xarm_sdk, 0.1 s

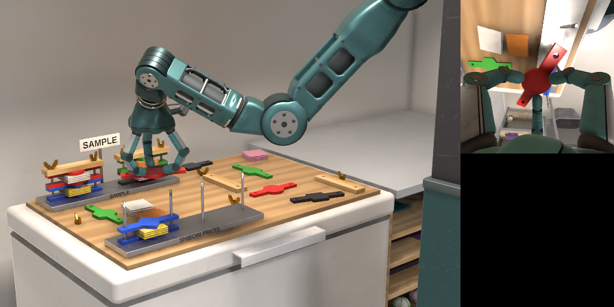R 453 311 142, 0 0 -100, -89 46 0, 45, tips 0 -32 138, 26 15 136, -26 15 137. Base. Camera -768 1239 618, 70 -66 -27, -69 -73 -1
arm.set_servo_cartesian([453.1, 310.9, 142.3, -179.9, -0.2, -117.5])
arm.set_gripper_position(258)
arm.move_thumb(0.0, -32.3, 137.7)
arm.move_index(25.8, 14.9, 136.5)
arm.move_middle(-26.0, 15.0, 136.9)
base.move(0.0, 0.0, 0.0)

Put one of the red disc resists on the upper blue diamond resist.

arm.set_servo_cartesian([424.6, 341.6, 142.2, -179.8, 0.3, -103.0])
arm.set_gripper_position(172)
arm.move_thumb(0.0, -20.3, 130.8)
arm.move_index(13.8, 6.9, 129.5)
arm.move_middle(-14.1, 8.1, 129.9)
